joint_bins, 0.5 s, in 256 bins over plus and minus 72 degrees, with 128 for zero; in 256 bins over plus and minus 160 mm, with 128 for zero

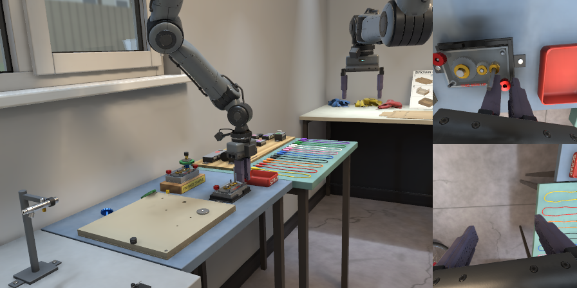R joints 16 -5 -17 81 -1 -98 19, 508 -95 1100, 0 0 -100, 0 100 0, 94. L joints 17 30 -58 61 -38 -37 -29, 343 254 851, 1 0 -100, 92 -39 1, 17. Torso joints 763. Base. Camera -828 -188 1239, 89 40 -21, 40 -91 -6

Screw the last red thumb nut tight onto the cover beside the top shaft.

128 128 128 128 128 128 128 255 113 120 159 129 132 114 181 88 128 128 128 128
